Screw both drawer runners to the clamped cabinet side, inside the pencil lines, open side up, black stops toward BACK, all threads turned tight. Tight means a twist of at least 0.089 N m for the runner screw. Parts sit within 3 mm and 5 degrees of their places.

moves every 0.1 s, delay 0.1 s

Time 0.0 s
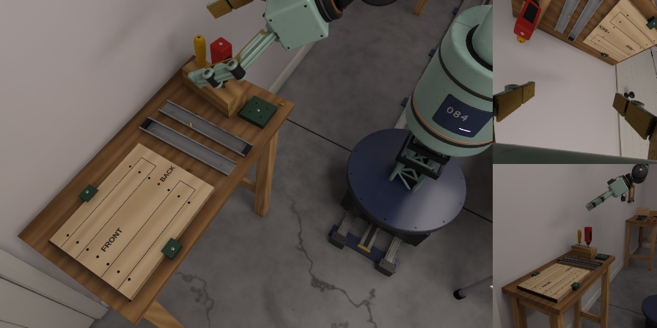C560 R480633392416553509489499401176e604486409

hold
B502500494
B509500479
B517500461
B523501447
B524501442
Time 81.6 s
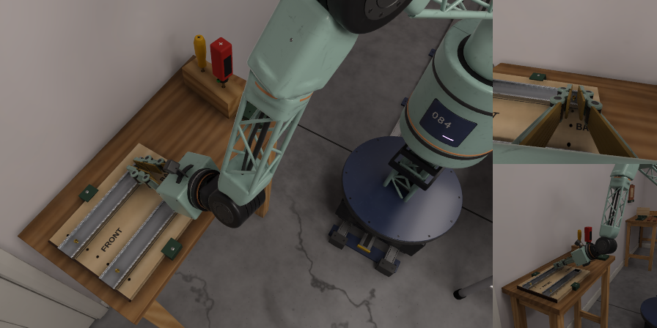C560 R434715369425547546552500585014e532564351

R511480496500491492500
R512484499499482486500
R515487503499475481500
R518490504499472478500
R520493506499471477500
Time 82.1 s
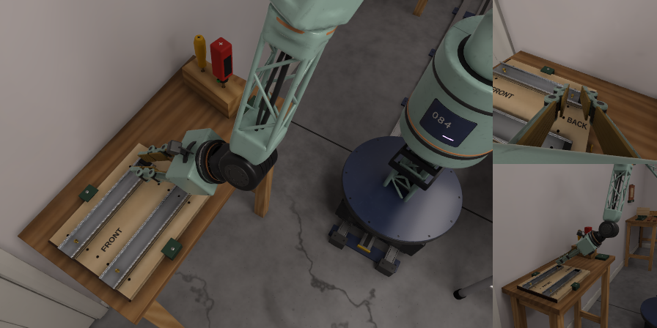C560 R440707367425561527527491596030e538547361

R522494507500470478500
R523496507502468478500
R522497508503467478500
R522498509504468478500
R521499510505468477500
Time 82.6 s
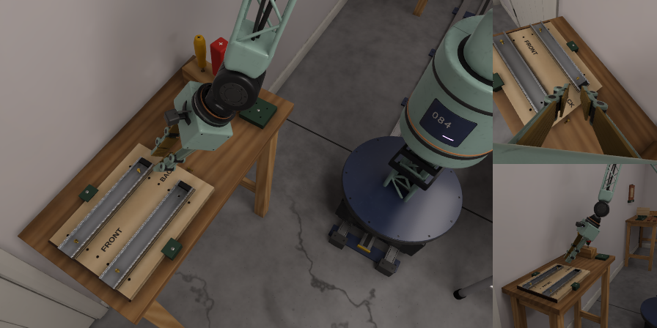C560 R451704371446584497471485594030e542527387

R520500509506467478500
R519501508506467479500
R518502506508466481500
R518506508511465482500
R515512508513467484500
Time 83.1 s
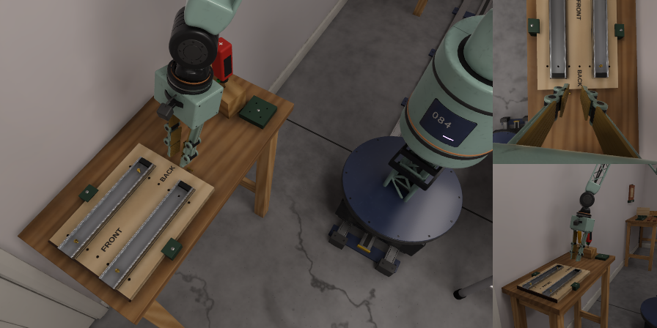C560 R462705375482598489420493560030e541524400

R512515506513471487500
R506516503508482492500
R502515502504493496500
R500509501
hold
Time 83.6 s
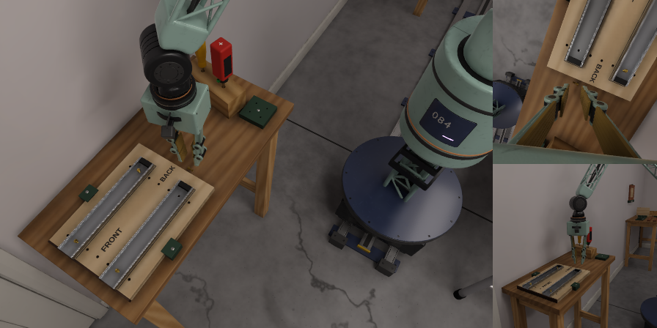C560 R466712377500600500404500529030e535532395

hold
R500500500
R500502500
R500508499
R500515499
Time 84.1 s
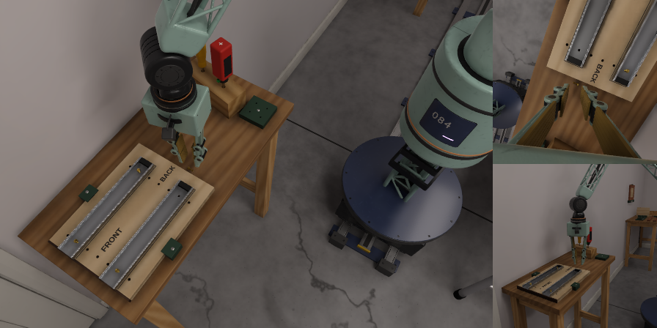C560 R466712377500600500404500529030e534533395

R500519499
R500517499
R500512500
R500507500
R500502500
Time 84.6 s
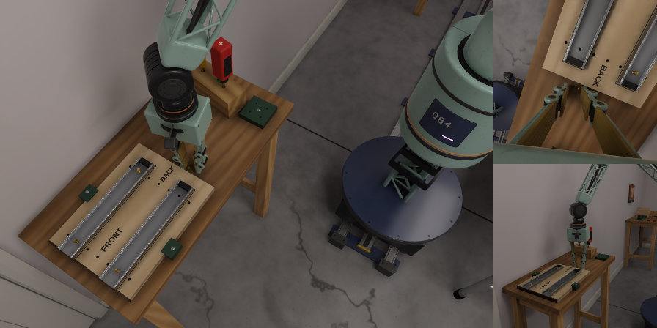C560 R466720377500600500404500529030e530538394

R500501499
R505501498
R510500497
R513500496
R513500496
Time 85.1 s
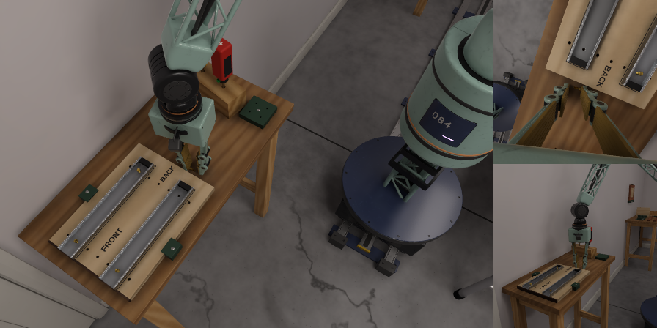C560 R468721376500600500404500529030e531538393

R512500496
R513500497
R512500497
R513500496
R512500496
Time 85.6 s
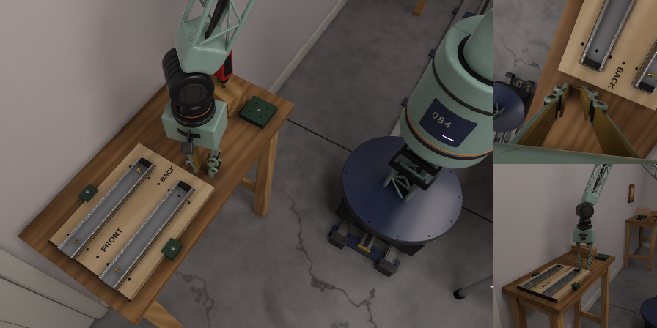C560 R475721374500600500404499529030e533535391

R513500496
R513500496
R512500495
R510500496
R508500498
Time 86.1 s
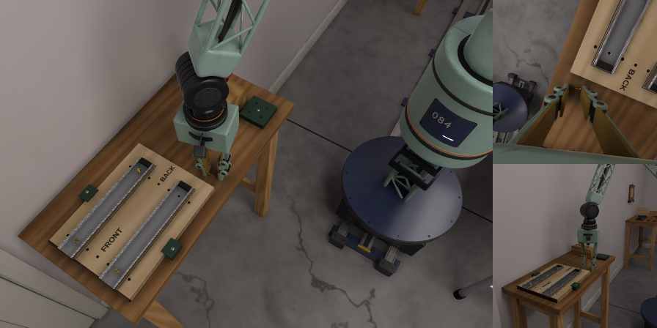C560 R481721372499600500404499529030e536533389

hold
hold
hold
R499499501
R498496501
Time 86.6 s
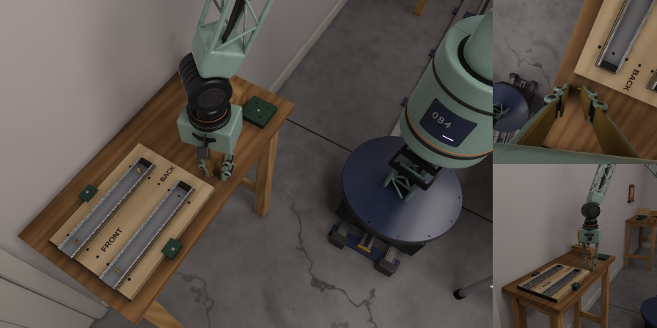C560 R483721371500600500404500529030e536533389

R498490501
R498484500500504500487
R498484500498519501500
R497487499497534502500
R496491500496543503500
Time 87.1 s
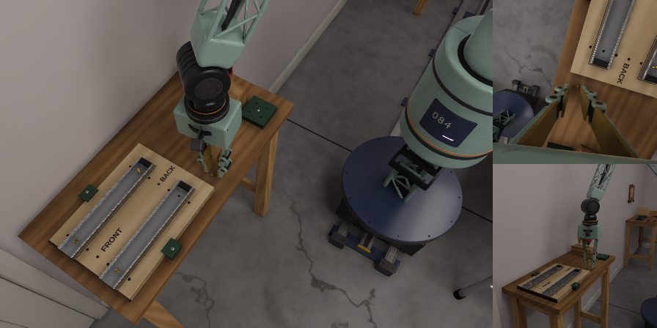C560 R482715372499600499411500545020e539529390

R496491499496544503500
R496491500496542503500
R495491500496541503500
R494492500496539503500
R495493500496537502500
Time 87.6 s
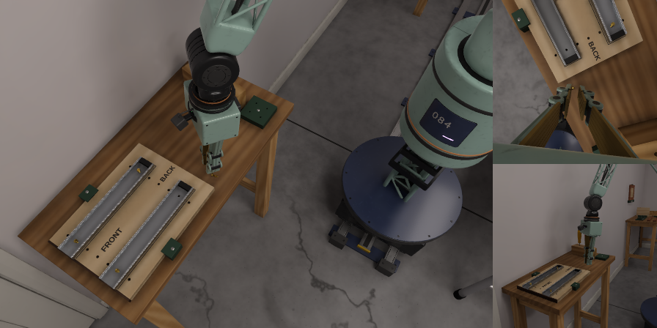C560 R479710372491599495467501594017e543524393

R495495500497534502500
R495498500497533502500
R495503499498527502500
R497508500499515502500
R499510500
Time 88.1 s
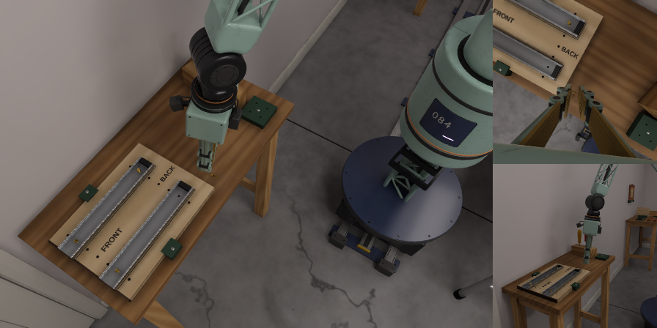C560 R477709371485599497522507597017e544523392

R500507500
hold
hold
R500500501
hold
hold
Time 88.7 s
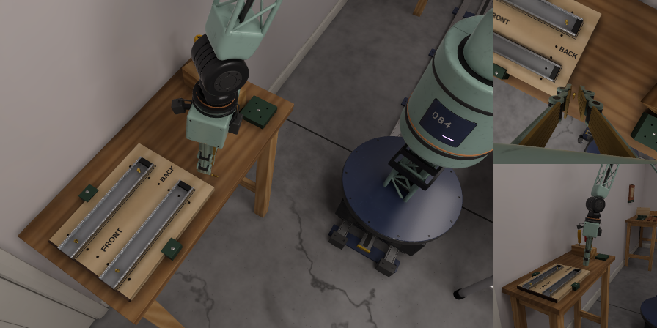C560 R477712372484599497523507597017e543524391

hold
R500500501
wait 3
R500507499500502499500
R500513498500504499500
R500512498
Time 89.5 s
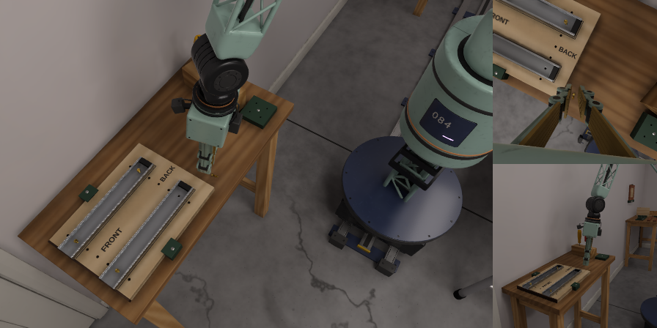C560 R477712372485599497523507597017e542525391

hold
R500498501499500501500
hold
hold
R500501499
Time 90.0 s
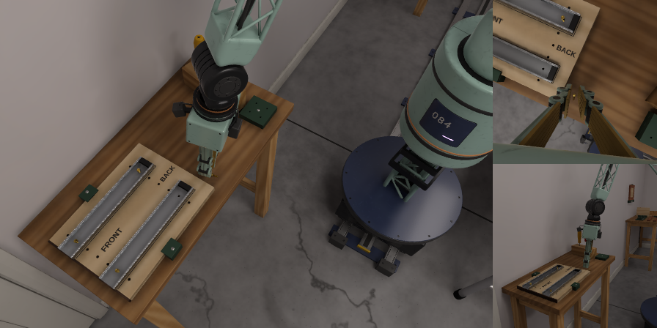C560 R477715372485599497526507596017e541527391

R501504499
R501507499
R501510500
R500510500
R500509500
